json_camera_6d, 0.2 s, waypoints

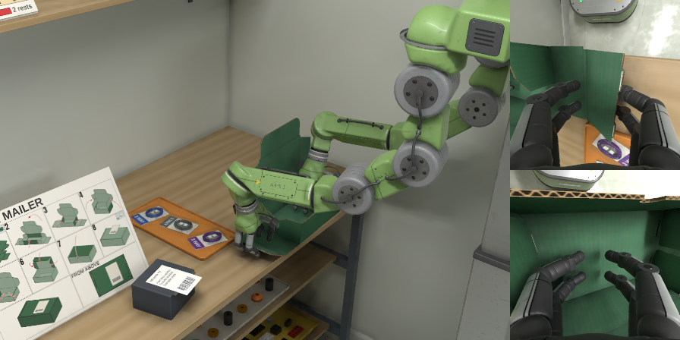R 151 112 2059, -23 95 20, -56 4 -83, 29, tips 18 -22 146, 18 23 146, -18 23 147, -18 -23 147. L 7 200 1867, 18 70 69, -56 65 -51, 42, tips 18 29 146, 18 -29 146, -18 -29 147, -18 29 147. Base. Camera 1091, 3 -88 -47
{"right": {"position": [0.151, 0.112, 2.059], "rotation": [0.795, 0.303, -0.526, -0.561, 0.037, -0.827], "gripper": 0.029, "thumb": [0.018, -0.022, 0.146], "index": [0.018, 0.023, 0.146], "middle": [-0.018, 0.023, 0.147], "ring": [-0.018, -0.023, 0.147]}, "left": {"position": [0.007, 0.200, 1.867], "rotation": [0.806, 0.294, -0.513, -0.563, 0.647, -0.514], "gripper": 0.042, "thumb": [0.018, 0.029, 0.146], "index": [0.018, -0.029, 0.146], "middle": [-0.018, -0.029, 0.147], "ring": [-0.018, 0.029, 0.147]}, "base": [0.000, 0.000, 0.000]}

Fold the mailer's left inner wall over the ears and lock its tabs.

{"right": {"position": [0.154, 0.118, 2.062], "rotation": [0.795, 0.305, -0.524, -0.559, 0.035, -0.828], "gripper": 0.040, "thumb": [0.017, -0.033, 0.148], "index": [0.018, 0.022, 0.146], "middle": [-0.018, 0.023, 0.146], "ring": [-0.018, -0.026, 0.148]}, "left": {"position": [0.030, 0.136, 1.866], "rotation": [0.806, 0.295, -0.513, -0.565, 0.641, -0.520], "gripper": 0.043, "thumb": [0.018, 0.029, 0.147], "index": [0.018, -0.029, 0.146], "middle": [-0.018, -0.029, 0.147], "ring": [-0.018, 0.030, 0.146]}, "base": [0.000, 0.000, 0.000]}
